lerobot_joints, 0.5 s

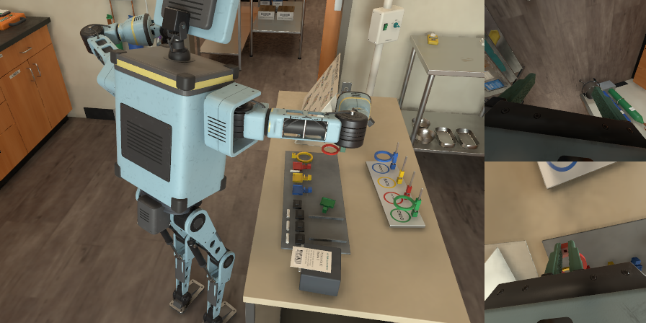R joints 98 64 -98 92 88 -79 -93, 469 -421 83, -1 -1 -100, -85 -53 1, 13. L joints 138 79 -113 130 91 -101 52, 337 402 245, 8 22 -97, -6 98 21, 110. Torso joints 500. Base. Camera -784 -903 992, 62 50 -60, 62 -79 -1
{"right_j1.pos": 97.9, "right_j2.pos": 63.7, "right_j3.pos": -98.3, "right_j4.pos": 92.0, "right_j5.pos": 87.7, "right_j6.pos": -78.9, "right_j7.pos": -93.5, "right_grip.pos": 11, "left_j1.pos": 137.6, "left_j2.pos": 78.6, "left_j3.pos": -113.3, "left_j4.pos": 129.9, "left_j5.pos": 90.8, "left_j6.pos": -101.3, "left_j7.pos": 51.6, "left_grip.pos": 100, "t1.pos": 499.5, "forward.pos": 0.0, "left.pos": 0.0, "turn_left.pos": 0.0}

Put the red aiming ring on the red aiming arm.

{"right_j1.pos": 103.2, "right_j2.pos": 73.6, "right_j3.pos": -96.1, "right_j4.pos": 84.3, "right_j5.pos": 90.7, "right_j6.pos": -86.2, "right_j7.pos": -113.4, "right_grip.pos": 0, "left_j1.pos": 137.7, "left_j2.pos": 78.6, "left_j3.pos": -113.3, "left_j4.pos": 129.9, "left_j5.pos": 90.8, "left_j6.pos": -101.3, "left_j7.pos": 51.6, "left_grip.pos": 100, "t1.pos": 499.2, "forward.pos": 0.2, "left.pos": 0.1, "turn_left.pos": 0.0}
